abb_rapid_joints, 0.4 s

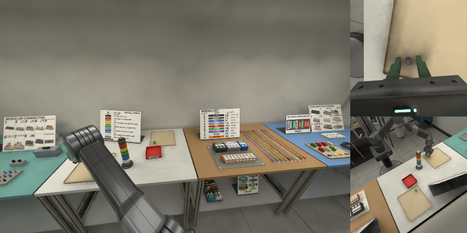R joints -49 66 53 0 61 119, 549 458 818, 0 0 -100, 94 34 0, 34. Torso joints 455. Camera -77 -8 1528, 89 -11 -44, -12 -99 0
MoveAbsJ [-48.8,65.7,52.8,-0.1,61.3,118.6], vmax, fine, tool0;
g_MoveTo 34.0;
Set_torso [455.0];

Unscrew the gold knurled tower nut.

MoveAbsJ [-48.8,64.2,52.7,-0.1,62.9,119.1], vmax, fine, tool0;
g_MoveTo 34.5;
